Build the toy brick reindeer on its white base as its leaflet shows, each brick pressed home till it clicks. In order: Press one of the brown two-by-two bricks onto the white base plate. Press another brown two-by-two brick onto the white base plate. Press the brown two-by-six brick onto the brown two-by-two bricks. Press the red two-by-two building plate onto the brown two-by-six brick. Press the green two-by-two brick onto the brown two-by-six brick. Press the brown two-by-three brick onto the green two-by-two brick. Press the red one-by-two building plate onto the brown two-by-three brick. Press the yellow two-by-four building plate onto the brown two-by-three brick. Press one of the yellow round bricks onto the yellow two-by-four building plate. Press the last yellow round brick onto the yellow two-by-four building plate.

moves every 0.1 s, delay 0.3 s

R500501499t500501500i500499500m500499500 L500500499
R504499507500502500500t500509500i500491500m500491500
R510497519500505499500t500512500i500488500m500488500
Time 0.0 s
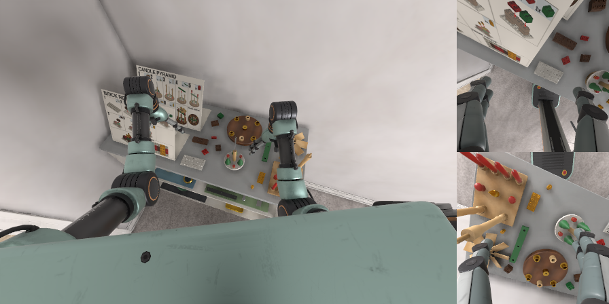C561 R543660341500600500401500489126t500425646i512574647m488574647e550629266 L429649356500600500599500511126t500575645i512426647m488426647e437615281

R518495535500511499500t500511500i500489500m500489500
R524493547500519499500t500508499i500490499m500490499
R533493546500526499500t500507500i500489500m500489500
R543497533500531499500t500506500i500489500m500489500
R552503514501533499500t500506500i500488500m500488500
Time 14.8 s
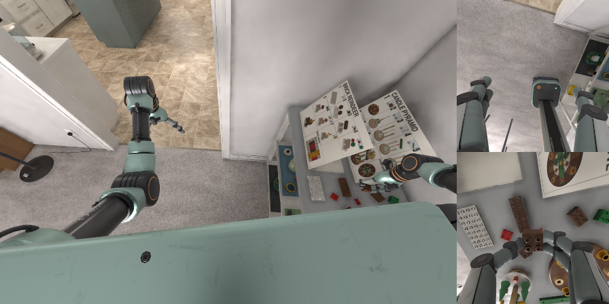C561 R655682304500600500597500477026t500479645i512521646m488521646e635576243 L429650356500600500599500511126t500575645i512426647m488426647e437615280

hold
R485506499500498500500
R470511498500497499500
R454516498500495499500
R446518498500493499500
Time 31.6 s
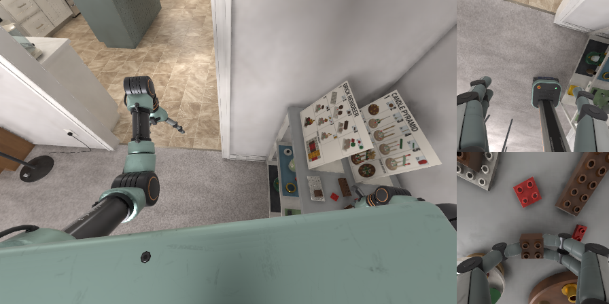C561 R641704286500600500584500554026t500477629i512520630m488520630e628590231 L429649356500600500599500511126t500575645i512426647m488426647e436615281

R487496514500466500500
R487496515500466500500
R487497514500467500500
R486497515500467500500
R486497515500467500500
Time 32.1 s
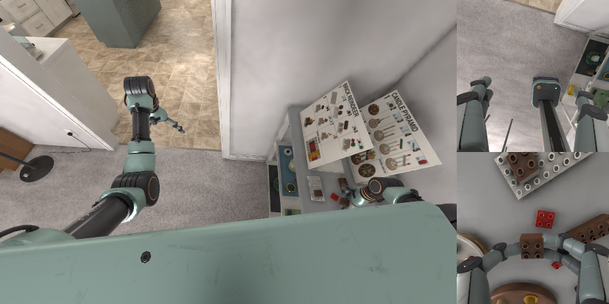C561 R635701294500600500539500592026t500477629i512520630m488520630e627593233 L429649356500600500599500511126t500575645i512426647m488426647e436615281

R487497515500467500500
R487498515500467500500
R486498516500466500500
R486498516500466500500
R486498516500466500500
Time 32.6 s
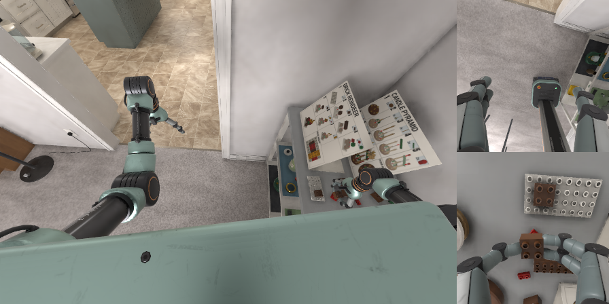C561 R629699302500600500481500598026t500477629i512520630m488520630e623599235 L429649356500600500599500511126t500575645i512426647m488426647e436615281

R487499515500467500500
R487500515500467500500
R487500515501467500500
R487501515501467500500
R487501514500467500500
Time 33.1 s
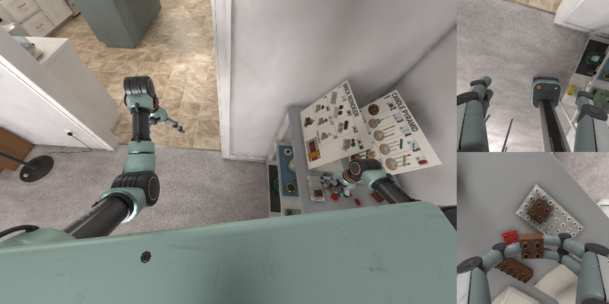C561 R622698310500600500429500570026t500477629i512520630m488520630e618606239 L429649356500600500599500511126t500575645i512426647m488426647e436615281

R488503513500469500500
R489505511500473500500
R491509509500481500500
R494510507500488500500
R497508503500494500500
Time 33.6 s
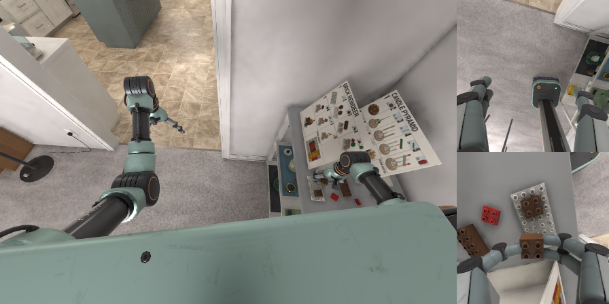C561 R616698318500600500402500521026t500477629i512520630m488520630e611613244 L429649356500600500599500511126t500575645i512426647m488426647e436615281

hold
hold
hold
hold
hold
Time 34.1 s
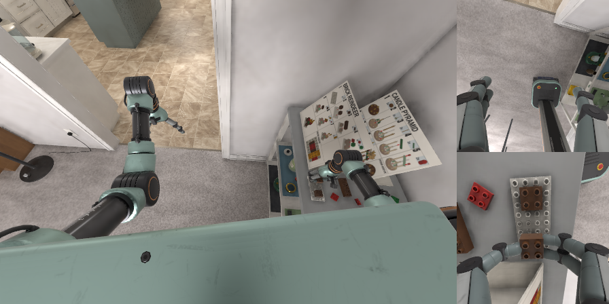C561 R613701320500600500400500506026t500477629i512520630m488520630e608616246 L429649356500600500599500511126t500575645i512426647m488426647e436615281

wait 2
R498509499500499499500
R497516498499498499500
R497516498
R499510499
R500506499
R500504499i500488494
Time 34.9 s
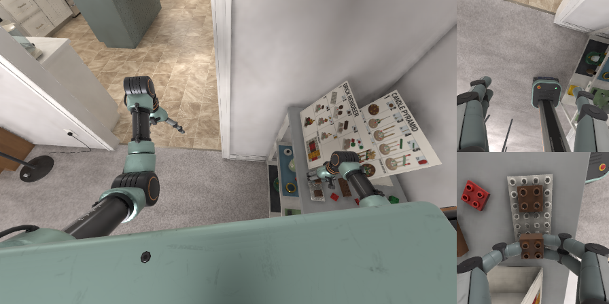C561 R613706320501600499400501504026t500477629i512520630m488520630e604618248 L429649356500600500599500511126t500575645i512426647m488426647e436615281

R500505499
R499507500
R499509499
R499511499
R500510499
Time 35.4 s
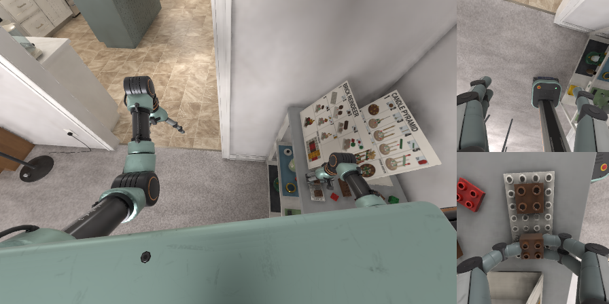C561 R613708321501600499400501504026t500477629i512520630m488520630e603619249 L429649356500600500599500511126t500575645i512426647m488426647e437615281

hold
hold
hold
R500504499
R500500499500500500500t500511496i500491497m500491497
R500500499t500504498i500497499m500497499
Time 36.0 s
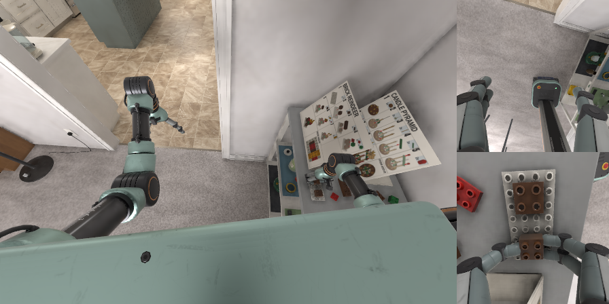C561 R613709321501600499400501504026t500477628i512520629m488520629e603619250 L429649357500600500599500511126t500575645i512426647m488426647e437615281

Rt500499500i500501500m500501500
Rt500498500i500502500m500502500
Rt500497500i500503500m500503500
Rt500496500i500504500m500504500
Rt500495500i500505500m500506500
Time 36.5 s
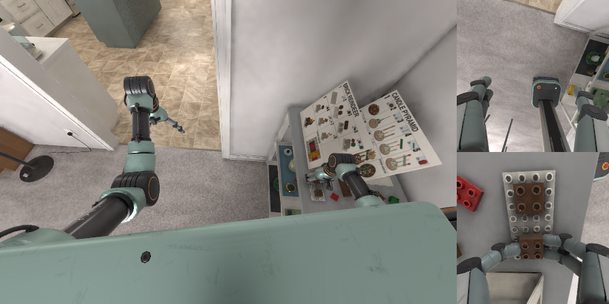C561 R613708320501600499400501504030t500475629i512521630m488521630e603619248 L429649356500600500599500511126t500575645i512426647m488426647e436615281

Rt500498501
Ri500503501m500503501
hold
hold
Rm500501500
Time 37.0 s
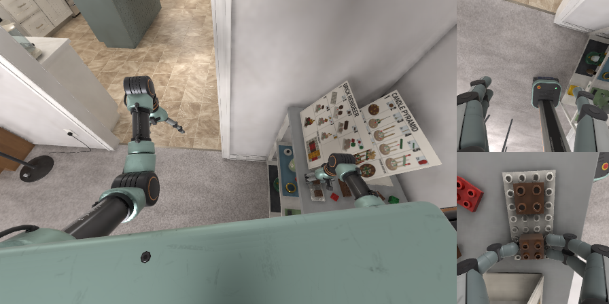C561 R613709320501600499400501504040t500471629i512527630m488527630e603619248 L429649356500600500599500511126t500575645i512426647m488426647e436615281

Ri500501500m500501500
hold
hold
R500500499t500498500i500503500m500503500
R500499500i500503500
hold
Ri500501500m500501500
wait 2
R499496499
R499491499
R500486498
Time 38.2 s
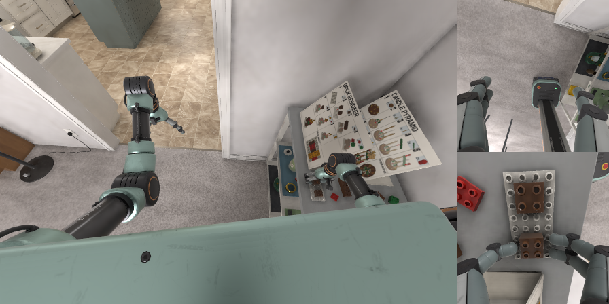C561 R613708320501600499400501504045t500469629i512530630m488530630e603619248 L429649356500600500599500511126t500575645i512426647m488426647e436615281

R501483498500501500500
R504482497500506500500
R509482496500512501500
R514486494500520501500
R518490492500527502500i500499500m500499500
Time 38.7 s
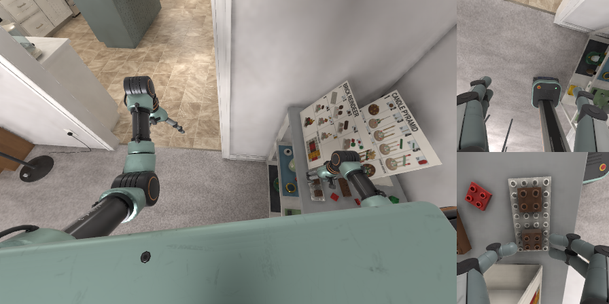C561 R613701320501600500400501507045t500469629i512530630m488530630e608616246 L429649356500600500599500511126t500575645i512426647m488426647e436615281

R520495491500531502500
R521498491499533501500
R519500491499534501500
R518500492499533501500
R518501492499533501500
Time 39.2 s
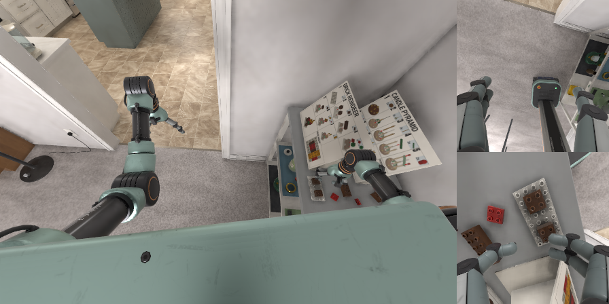C561 R622696317499600499414499551044t500469629i512530630m488530630e616608244 L429649356500600500599500511126t500575645i512426647m488426647e436615281

R517501493499533501500
R516502493499533500500
R515502494499533500500
R514502494499533500500
R514501495499532500500
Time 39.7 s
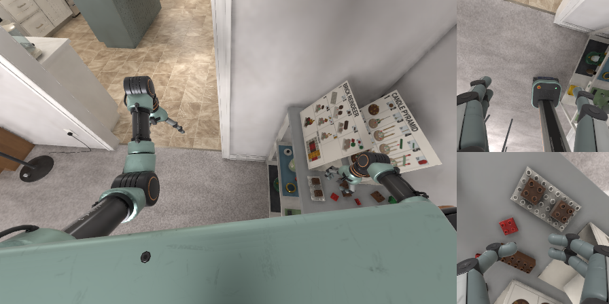C561 R631696313497600499457500590044t500469629i512530630m488530630e620604244 L429649356500600500599500511126t500575645i512426647m488426647e436615281

R513501496499533500500
R512501496499532500500
R511501496499532499500
R511501497499533499500
R511501498499533499500
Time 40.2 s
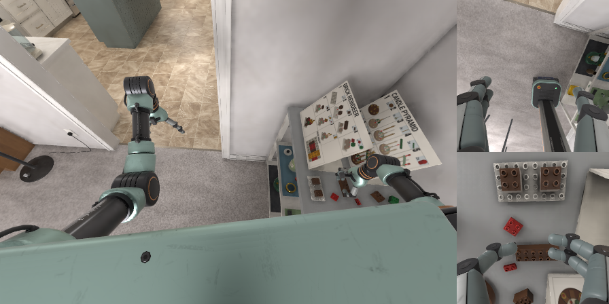C561 R638697311495600499513502599044t500469629i512530630m488530630e622601244 L429649356500600500599500511126t500575645i512426647m488426647e436615281

R511500499499533499500
R510500499499533499500
R509499499500533499500
R508499500500533498500
R508499500499533498500
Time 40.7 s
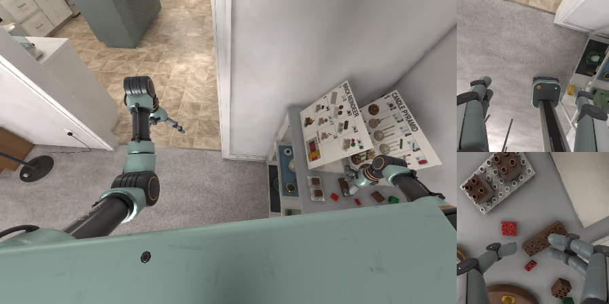C561 R644697311496600499566503575044t500469629i512530630m488530630e622601245 L429649356500600500599500511126t500575645i512426647m488426647e436615281

R507499501499533499500
R506499502500532499500
R505499503500529498500
R504501503500526498500
R503505503500519499500
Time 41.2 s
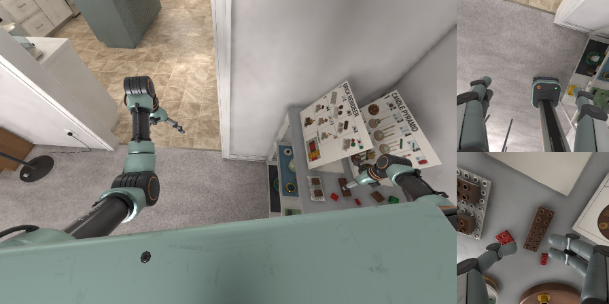C561 R648696311498600500596502527044t500469629i512530630m488530630e623600247 L429649356500600500599500511126t500575645i512426647m488426647e436615281

R502508503500512500500
R501506502500506500500
hold
hold
hold
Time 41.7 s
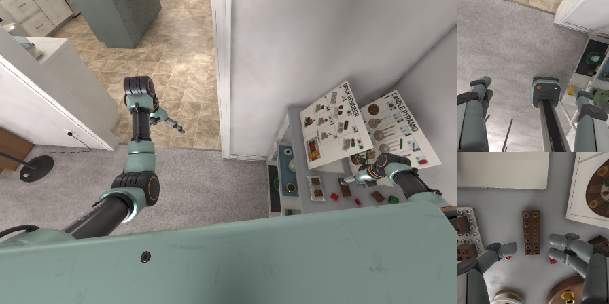C561 R650698313499600499600501497044t500469629i512530630m488530630e620603250 L429649356500600500599500511126t500575645i512426647m488426647e436615281

hold
hold
hold
R499510498
R499519497
R498525498
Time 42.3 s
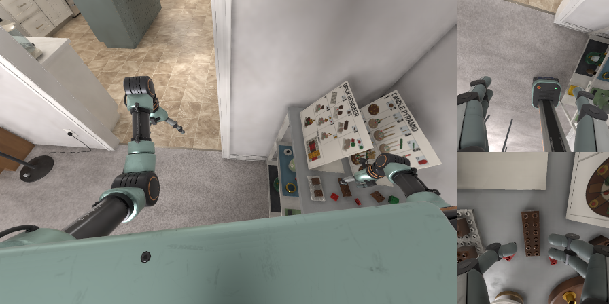C561 R650698313500600500600500497044t500469629i512530630m488530630e620603250 L429649356500600500599500511126t500575645i512426647m488426647e436615281

R499523499
R499519499
R500513499
R500507499
hold
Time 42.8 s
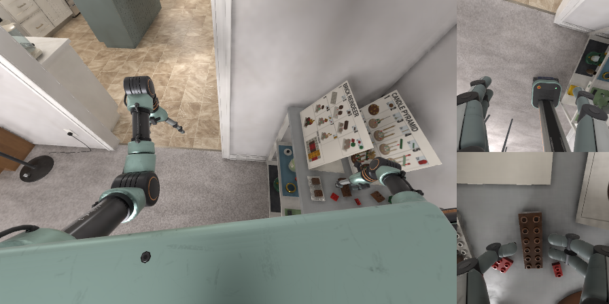C561 R649708313499600500600501497044t500469629i512529630m488530630e614609255 L429649356500600500599500511126t500575645i512426647m488426647e436615281

hold
hold
Rt500509500i500492500m500492500
Rt500513500i500488500m500488500
Ri500488500m500488500
Rt500508500i500488500m500488500
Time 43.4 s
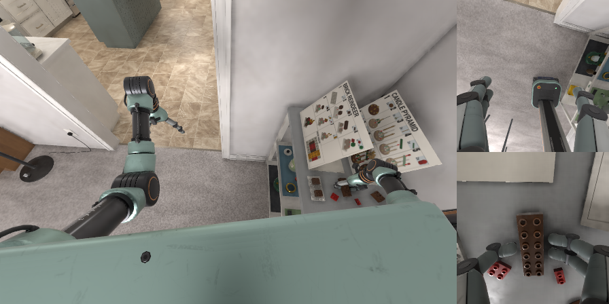C561 R649710313500600500600500497041t500470629i512528630m488528630e613609256 L429649356500600500599500511126t500575645i512426647m488426647e436615281

Rt500500498i500497498m500497498
Rt500506494i500493495m500494495
Rt500512491i500490493m500490493
Ri500491495m500491495
R500498499t500514494i500488496m500488496
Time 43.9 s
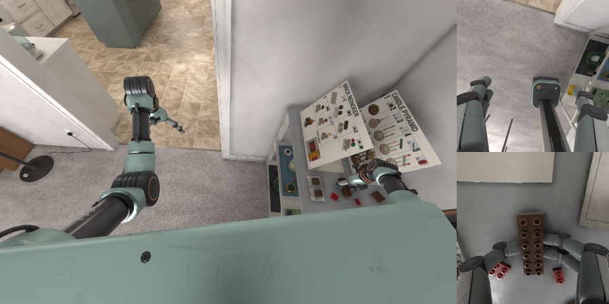C561 R649710313500600500600500497028t500476630i512520631m488520631e613609256 L429649356500600500599500511126t500575645i512426647m488426647e436615281

R500495499
R496488499
R488482499t500514493i500488495
R476478499
R462480498500501500500
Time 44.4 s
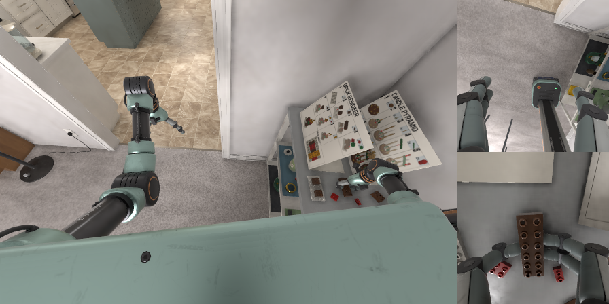C561 R649708313500600500600500497026t500477629i512520631m488520630e614608254 L429649356500600500599500511126t500575645i512426647m488426647e436615281

R450483498
R445487498500501500500
R447492499
R453496499500501501500
R463503498
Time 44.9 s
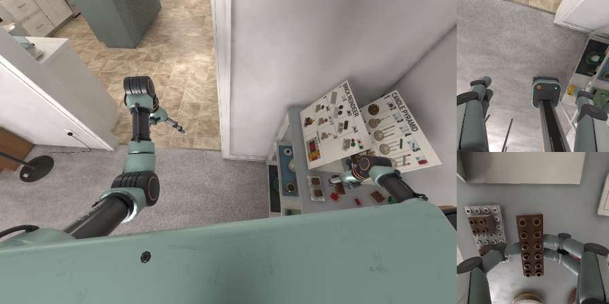C561 R629698312501600500600499496026t500477629i512520631m488520630e619605242 L429649356500600500599500511126t500575645i512426647m488426647e436615281

R474510499
R486512499
R494507499
hold
hold
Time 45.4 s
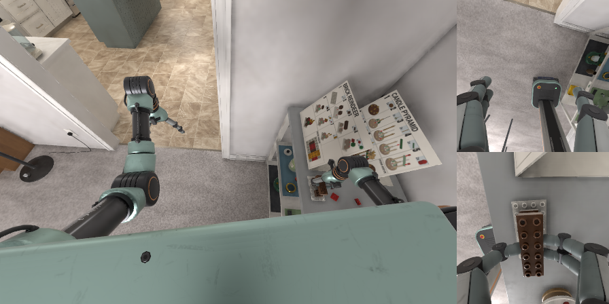C561 R613700312500600500600500495026t500477629i512520631m488520630e612612239 L429649356500600500599500511126t500575645i512426647m488426647e436615281

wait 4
R502502500501500500500
R503504500
R502505499
R500506499
R500505499
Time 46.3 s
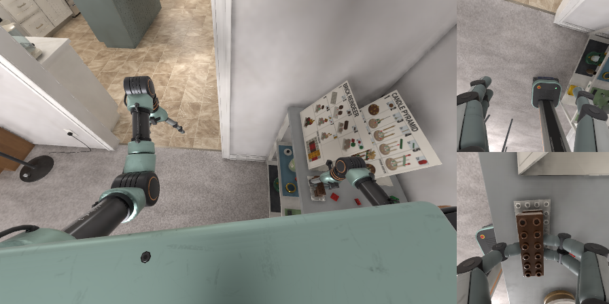C561 R613701312500600500600500495026t500477629i512520631m488520630e612612239 L429649356500600500599500511126t500575645i512426647m488426647e436615281

R500505500
R500506500
R499509499
R500513499
R500516499t500513495i500488494m500488495
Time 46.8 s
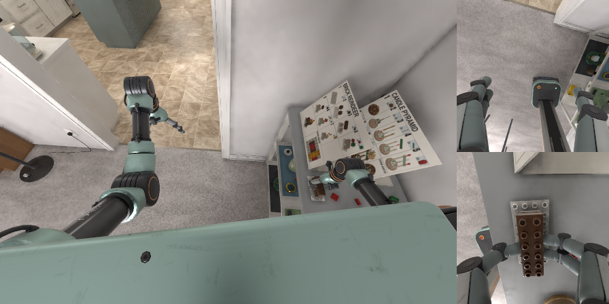C561 R613703312500600500600500495026t500477629i512520630m488520630e611613239 L429649356500600500599500511126t500575645i512426647m488426647e436615281

R500516499
hold
hold
Rt500514494i500488497
R499510498
